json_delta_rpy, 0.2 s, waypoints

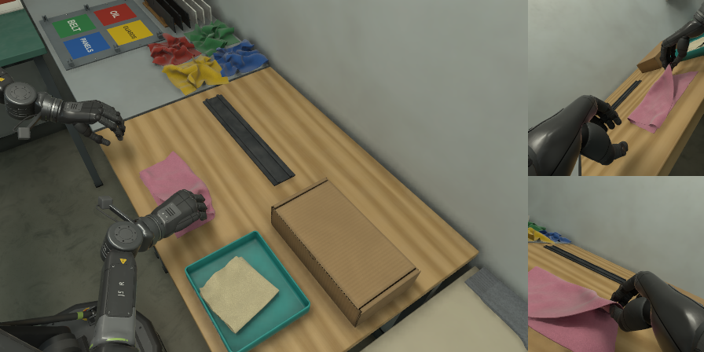R 464 -66 53, 44 35 -83, 87 5 48, 0, tips 16 47 121, 21 57 125, 4 55 124, -13 52 122, -28 54 110. L 383 218 97, 41 -22 -88, -78 42 -47, 30, tips 15 -25 125, 21 -69 126, 4 -70 125, -13 -70 122, -28 -72 109. Base. Camera 298 -649 841, 36 55 -76, 84 -54 0

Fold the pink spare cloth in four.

{"right": {"position": {"x": 8.5, "y": -0.5, "z": 8.7}, "rotation": {"roll": -5.3, "pitch": 2.0, "yaw": -3.1}, "thumb": {"thumb_x": 1.4, "thumb_y": 11.7, "thumb_z": -5.2}, "index": {"index_x": -1.2, "index_y": -11.9, "index_z": -4.9}, "middle": {"middle_x": 0.4, "middle_y": -3.3, "middle_z": -1.3}, "little": {"little_x": -0.1, "little_y": -0.1, "little_z": 0.0}}, "left": {"position": {"x": -0.2, "y": 0.0, "z": 0.0}, "thumb": {"thumb_x": 0.1, "thumb_y": -0.2, "thumb_z": 0.0}, "index": {"index_x": 0.0, "index_y": -0.1, "index_z": 0.0}, "middle": {"middle_x": 0.0, "middle_y": -0.1, "middle_z": 0.0}, "ring": {"ring_x": 0.0, "ring_y": 0.4, "ring_z": -0.1}, "little": {"little_x": -0.1, "little_y": 0.3, "little_z": 0.0}}}
